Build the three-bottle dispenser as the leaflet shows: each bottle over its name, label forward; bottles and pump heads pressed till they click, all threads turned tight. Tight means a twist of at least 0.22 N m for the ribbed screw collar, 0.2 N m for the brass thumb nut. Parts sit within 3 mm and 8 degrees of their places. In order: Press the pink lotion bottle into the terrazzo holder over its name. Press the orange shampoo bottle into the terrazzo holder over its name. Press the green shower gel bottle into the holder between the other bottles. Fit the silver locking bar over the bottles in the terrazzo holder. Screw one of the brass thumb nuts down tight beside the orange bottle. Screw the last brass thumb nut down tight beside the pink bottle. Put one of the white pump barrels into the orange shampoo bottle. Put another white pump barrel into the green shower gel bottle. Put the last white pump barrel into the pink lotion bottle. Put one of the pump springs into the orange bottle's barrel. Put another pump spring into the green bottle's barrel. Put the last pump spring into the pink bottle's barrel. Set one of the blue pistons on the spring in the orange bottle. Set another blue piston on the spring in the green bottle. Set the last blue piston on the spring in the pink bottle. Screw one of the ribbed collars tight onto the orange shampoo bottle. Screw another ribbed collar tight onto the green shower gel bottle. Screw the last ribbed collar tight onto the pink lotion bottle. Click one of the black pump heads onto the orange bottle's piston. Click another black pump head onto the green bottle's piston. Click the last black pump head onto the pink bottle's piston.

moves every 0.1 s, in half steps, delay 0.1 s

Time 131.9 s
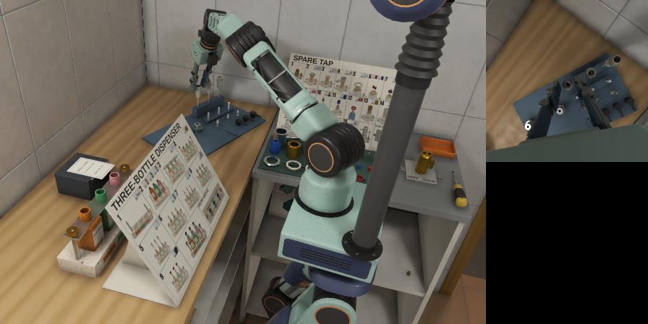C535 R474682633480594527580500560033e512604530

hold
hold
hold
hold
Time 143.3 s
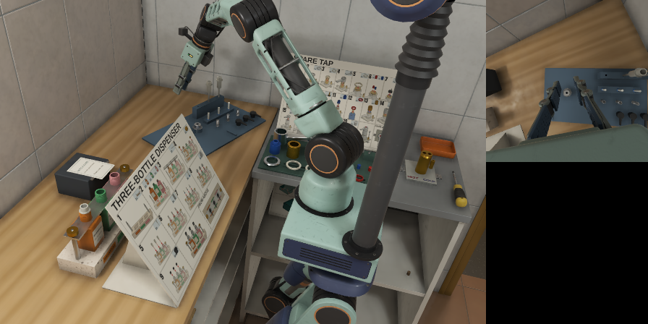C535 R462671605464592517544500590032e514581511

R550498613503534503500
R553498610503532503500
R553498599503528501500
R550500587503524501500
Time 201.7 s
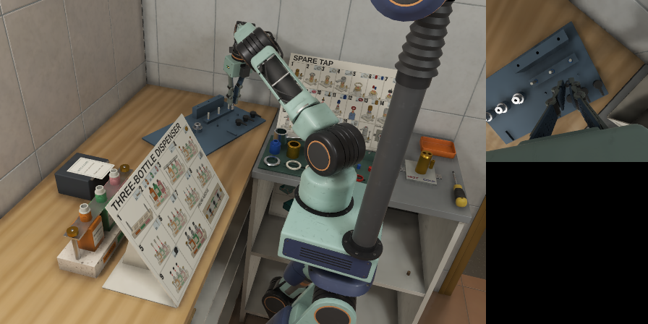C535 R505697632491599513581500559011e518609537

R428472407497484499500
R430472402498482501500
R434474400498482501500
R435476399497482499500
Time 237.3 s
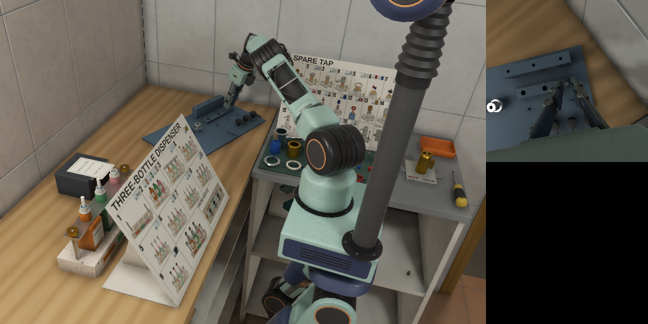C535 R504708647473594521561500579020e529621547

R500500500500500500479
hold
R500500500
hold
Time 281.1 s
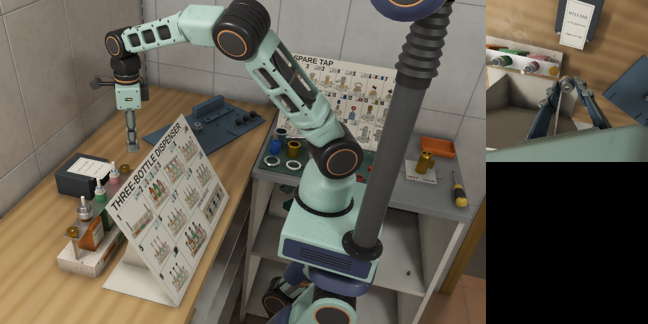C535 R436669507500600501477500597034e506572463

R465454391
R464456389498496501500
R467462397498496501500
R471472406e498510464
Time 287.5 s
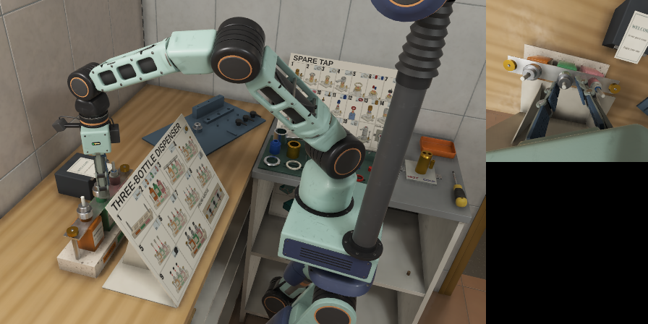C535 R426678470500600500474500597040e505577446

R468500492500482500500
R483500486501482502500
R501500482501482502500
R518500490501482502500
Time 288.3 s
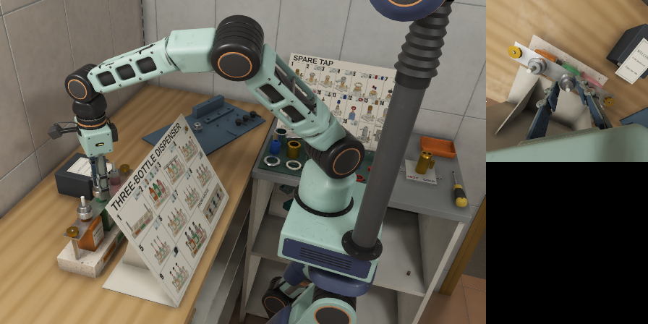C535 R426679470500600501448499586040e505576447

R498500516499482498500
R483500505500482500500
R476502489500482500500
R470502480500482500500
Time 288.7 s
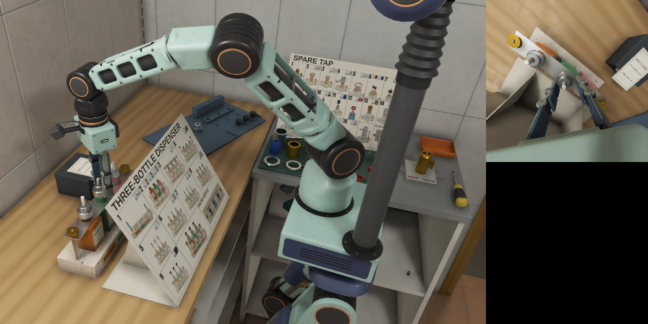C535 R425679470501600500435500576040e503577449

R474502479501482502500
R492500482501482502500
R507500486501482502500
R519500498500482500500
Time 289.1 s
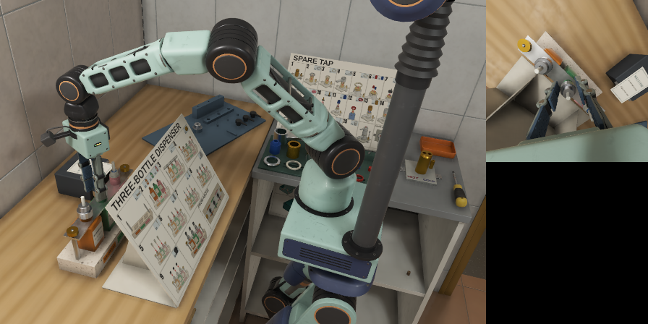C535 R422679467501600500426500568039e502578449

R522500515500482500500
R525500524500482500500
R522500526499484498500
R507500521499484498500
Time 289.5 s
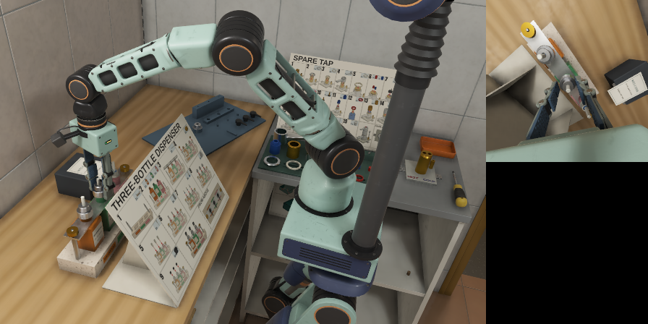C535 R426679470499600501418499557040e505575450

R491500515499482498500
R481500497500482500500
R482502479500482500500
R480500469500484500500
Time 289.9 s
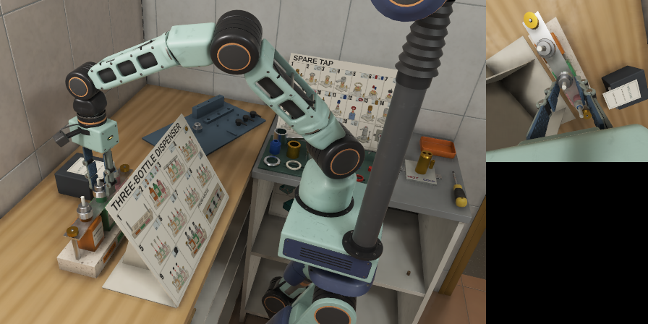C535 R425679471500600500411500545040e504576453

R485500470500488500500
R497500477501492502500
R512500488
R518502506
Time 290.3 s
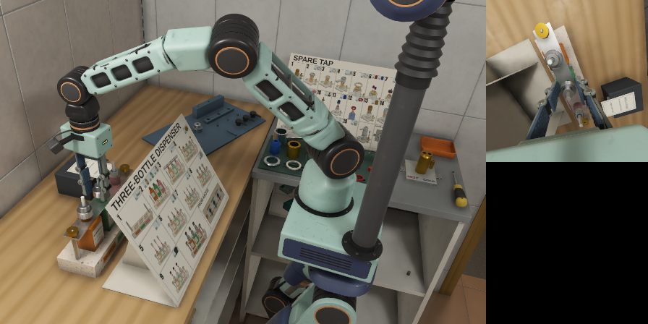C535 R423679466501600500407500538039e503577451

R516500522
R520500531
R517500530
R503500523
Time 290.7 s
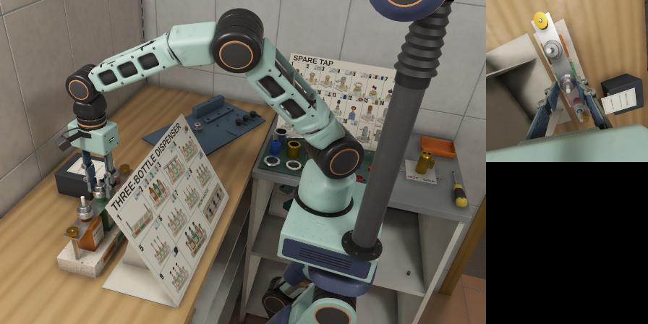C535 R425679470499600500407499537040e505575453

R492500512
R484500494
R484502477
R482502468
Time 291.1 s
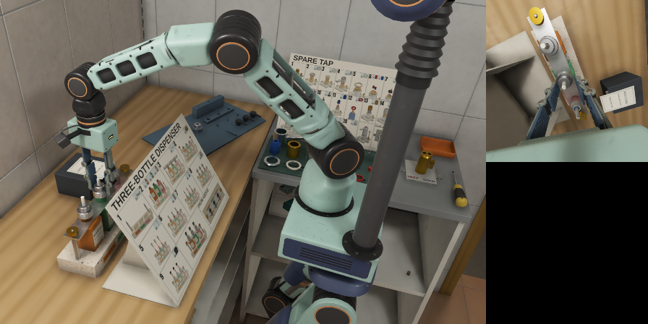C535 R424679471501600500407501538040e503576453

R483500470
R491500480
R502500488
hold
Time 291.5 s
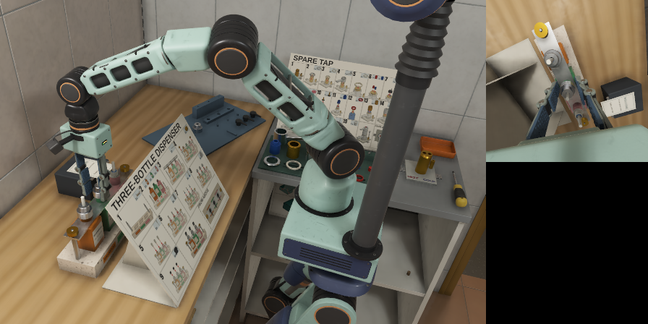C535 R423679466501600500407500538039e503577451

hold
hold
R507500497
R516498496
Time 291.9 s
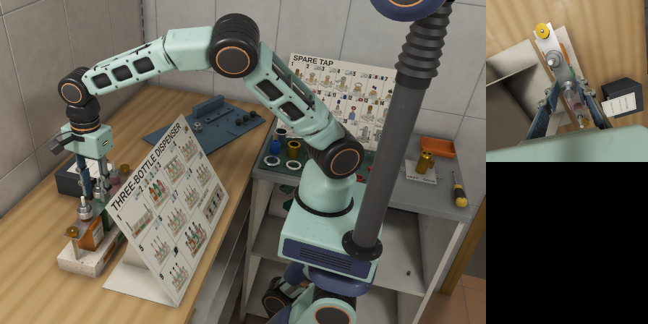C535 R423680466500600500407500538039e503577451

R516498506
R519498520500502500500
R521500528
R518500527
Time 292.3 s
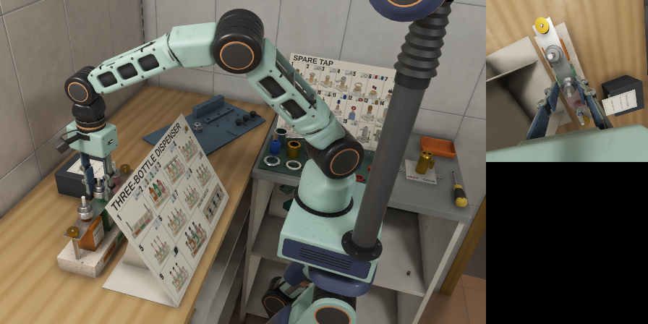C535 R425679468499600500408498538040e505575452

R505500522
R492500512
R486500493
R486500478
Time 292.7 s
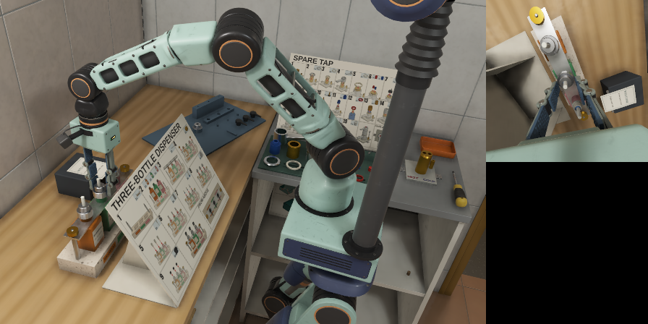C535 R425679471500600500408500539039e504575453

R487500469
R489500470
R501502478
R515502489e512492488
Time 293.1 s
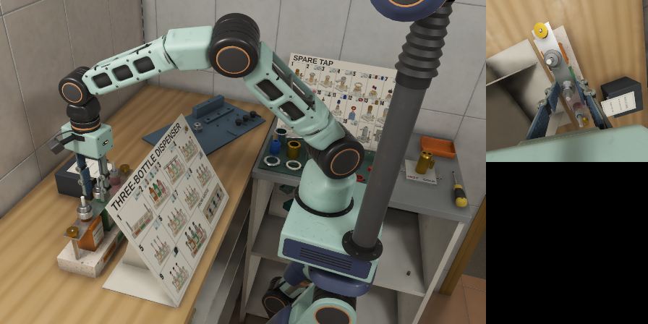C535 R423680466500600501408500538039e503577451

R518498507
R520498522
R523500534
R519500533
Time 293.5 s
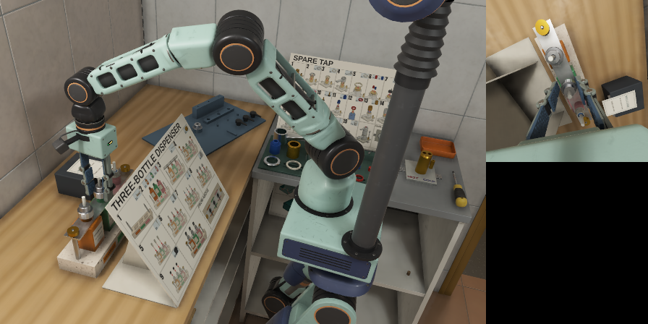C535 R425680468498600500408498538040e505575451

R505500522
R494500511
R488500497
R485500480
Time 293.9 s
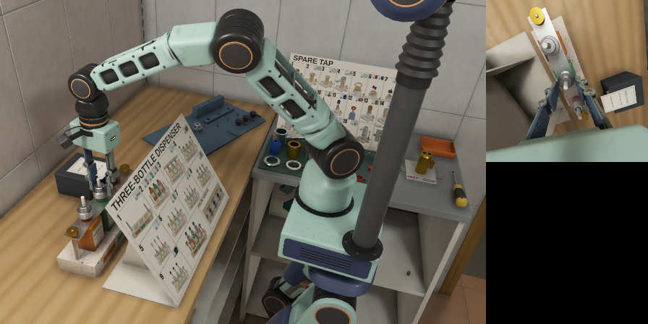C535 R425680472499600500408499539039e505575453

R487502471
R487502469
R496500480
R506500493
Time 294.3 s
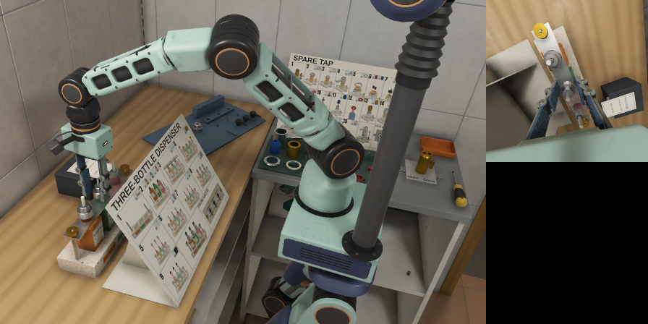C535 R422680466500600501408500538039e503577451

R508500499
hold
hold
R507500501
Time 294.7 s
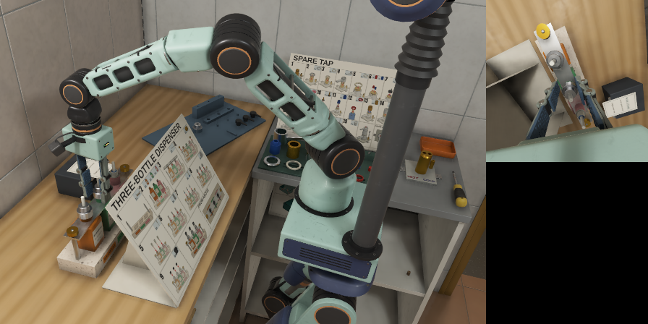C535 R423680465500600501408499539039e504576450

R514500503
R519500514
R524500525
R524500531
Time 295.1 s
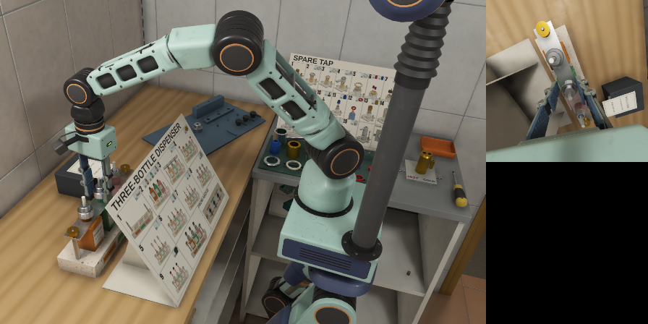C535 R425680468498600501408498538041e506574451

R519500529
R505500522
R495502513
R489500494
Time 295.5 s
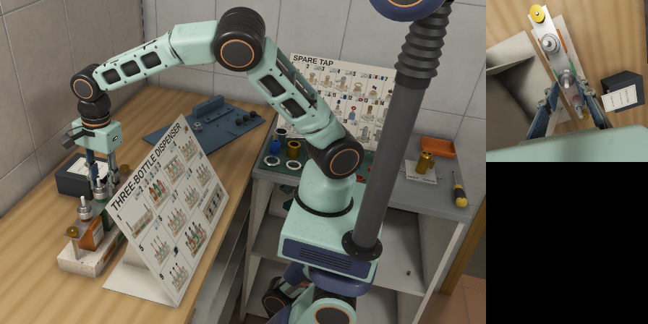C535 R426680472499600500408499539039e506574453

R486500478
R487502471
R490500472
R502500480
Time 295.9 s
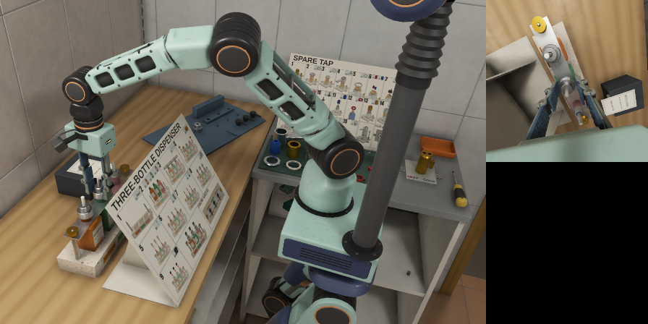C535 R423680468500600500408500539039e504576452

R515500489
R518498507
R522498521
R521500530
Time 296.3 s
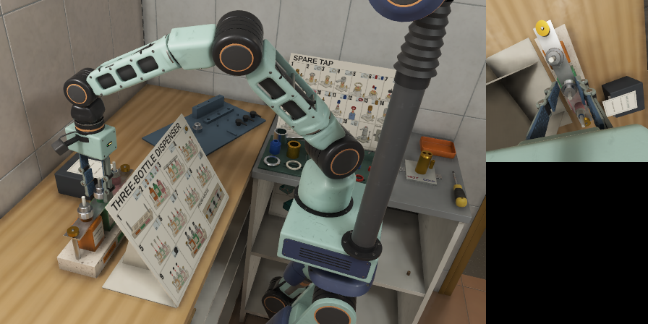C535 R425680467499600501408498538040e505575451

R520500531
R506500524
R494500511
R488500492
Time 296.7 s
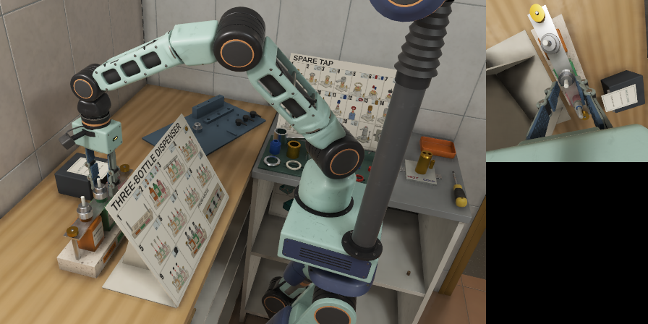C535 R426680473499600500408499539039e505575453

R484500478
R487500471
R490500472
R502500480
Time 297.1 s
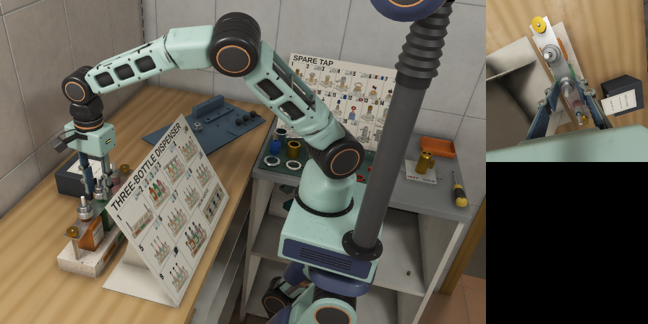C535 R423680467500600501408500539039e503577451

R516500491
R518498507
R522498521
R521500530
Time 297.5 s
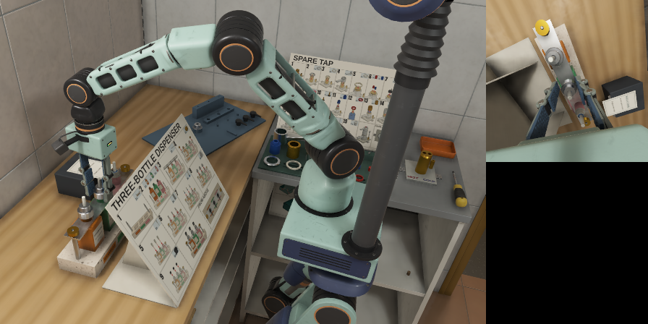C535 R425680467499600501408499538040e505575451

R520500531
R507500521
R494500511
R488500492
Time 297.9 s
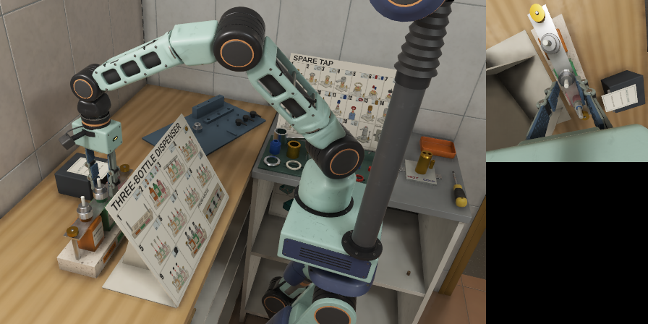C535 R426680472499600500408499539039e505575453

R484500478
R487500471
R490500472
R498500481
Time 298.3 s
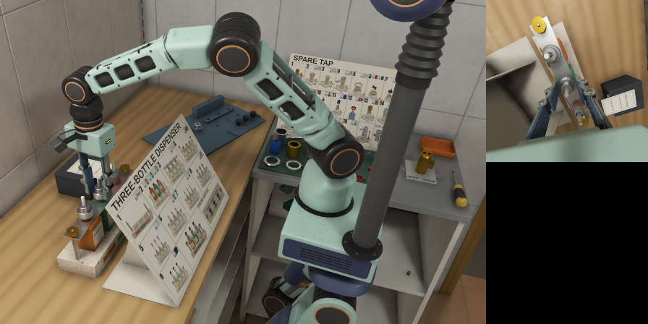C535 R423680467500600501408500539039e503577451

R506500493500500500505
R509500505
R507500512
R506502515
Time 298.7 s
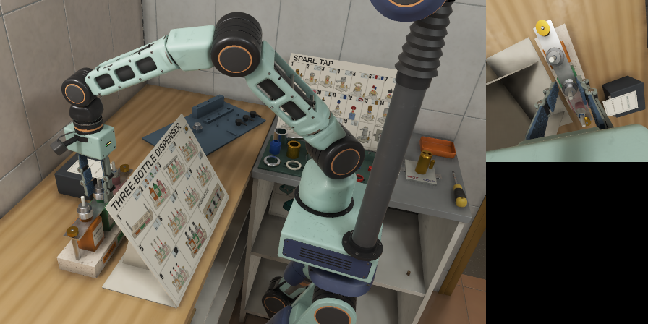C535 R424680467500600501408500539044e504576451

R506502515500500500479
hold
hold
hold
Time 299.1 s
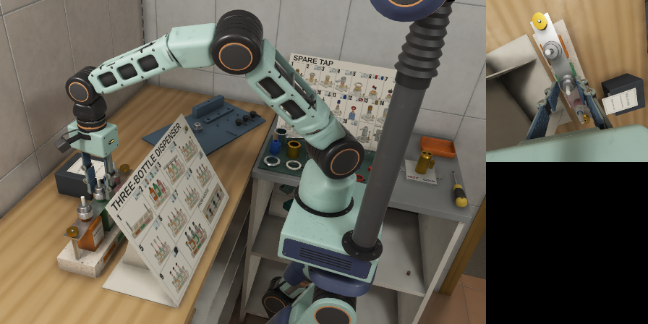C535 R425680469499600501408499539036e505575452

hold
hold
R506500498499504498500
R506500498499534498500
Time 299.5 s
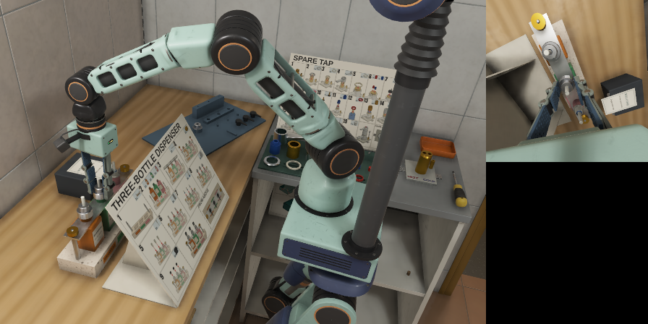C535 R424680470499600501408499540034e504575452

R507500497499564498500
R507500497497578499500
R506500498497582499500
R506500498499582498500
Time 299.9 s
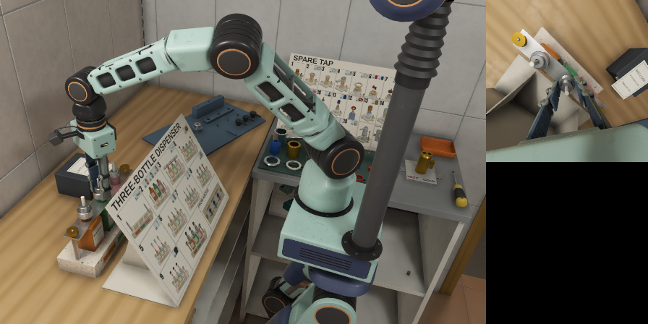C535 R425680469499600500441499581034e504577448

R506500498499576498500
R506500498499548498500
R506500499499518498500
hold
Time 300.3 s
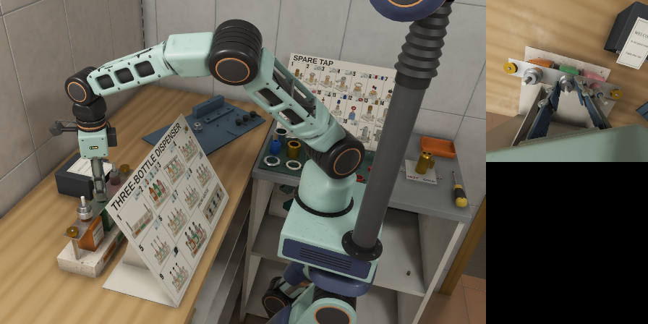C535 R425680469499600501474499597034e504578445

hold
R502500499499542498500e493514483
R499500498499578498500
R497500499499556498500
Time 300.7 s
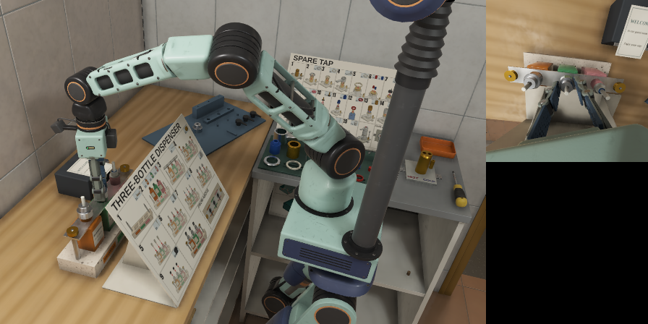C535 R425680469499600501495499600034e504579444

R498500501499520498500
hold
hold
R498500501498500501510
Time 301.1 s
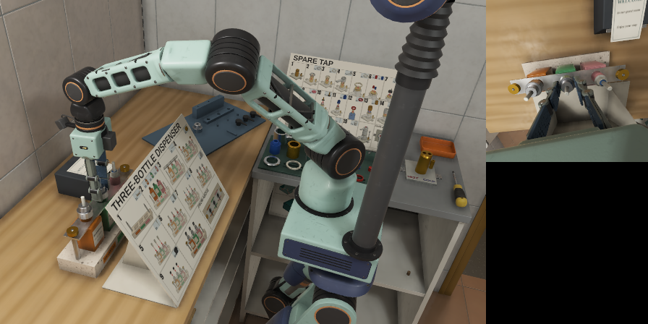C535 R425680469500600501512499599034e503581441

hold
hold
hold
hold
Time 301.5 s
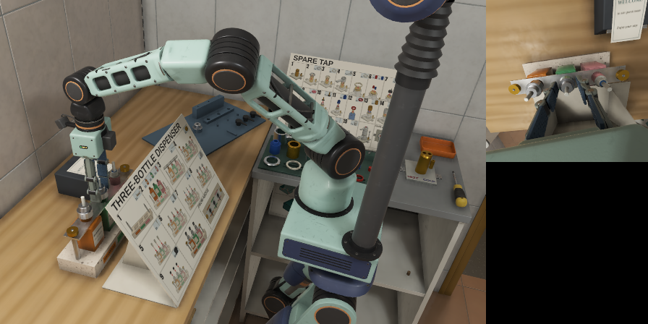C535 R424680469500600500512500599044e502581442

hold
R500500500500452500500
R500500500500404500500
R500498500500388500500
R502498499500386500500
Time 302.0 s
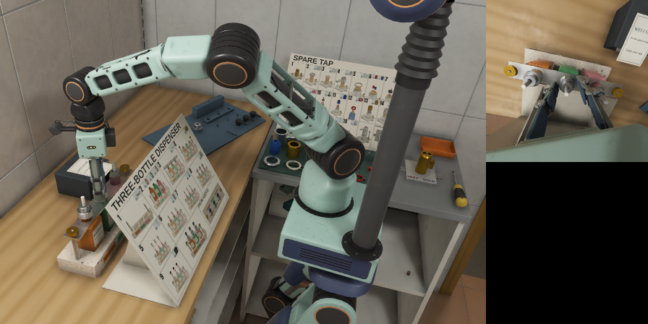C535 R424680469500600500467500594044e503579445

R500500500500384500500
R500500500500392500479
R500500500500434500500
R500500500500478500500
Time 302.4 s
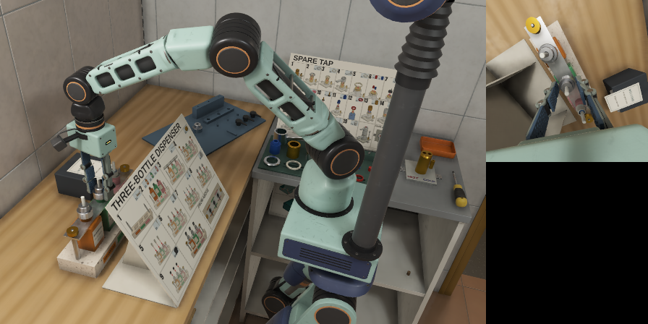C535 R424680469500600500408500540036e504576452

R500500500
hold
hold
R500500500500506500500
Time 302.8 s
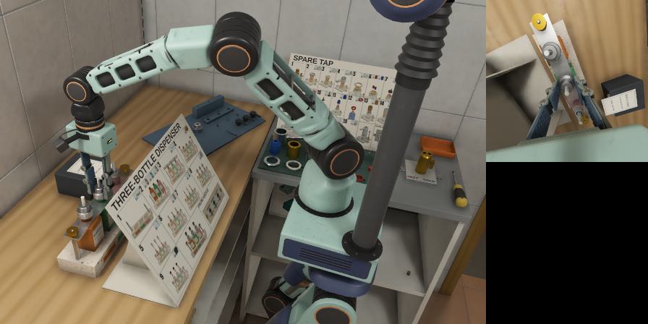C535 R424680469500600500408500538035e504576452

R500500500500534500500
R500500500500564500500
R500500500500580500500
R500500500500582500500
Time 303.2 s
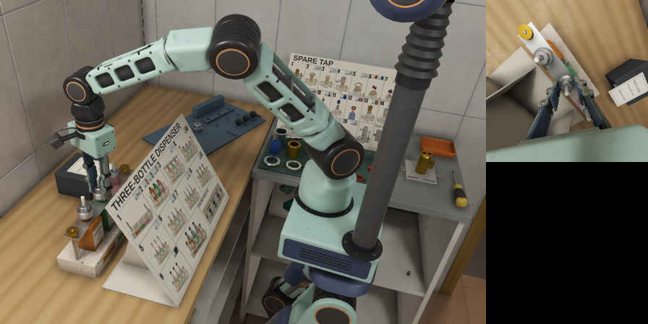C535 R424680469500600500430500572035e503577449

R500500500500580500500
R500500500500574500500
R500500500500548500500
hold
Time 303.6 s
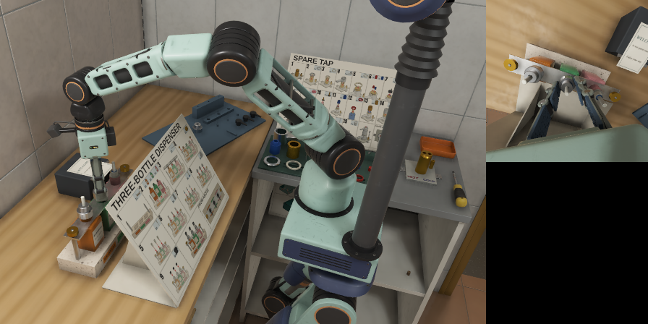C535 R424680469500600500472500596035e503579445

R500500500500506500500
hold
R500500500500504500511
hold
hold
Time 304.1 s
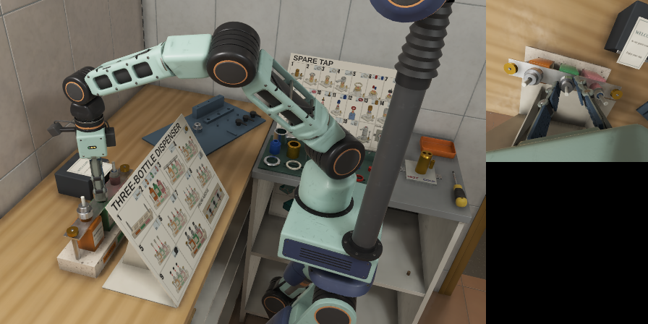C535 R424680469500600500474500596038e503579445

hold
hold
hold
R500486500
